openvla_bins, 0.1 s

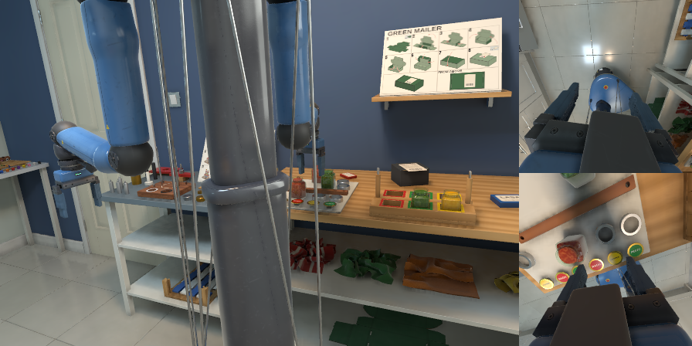R 194 -6 1338, 8 97 25, 80 9 -60, 74. L -536 104 1077, 7 96 26, 61 -25 75, 94. Base. Camera 1284, -7 -96 -26

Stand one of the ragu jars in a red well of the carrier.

114 129 137 129 130 129 200 128 128 128 128 128 128 255 128 128 128
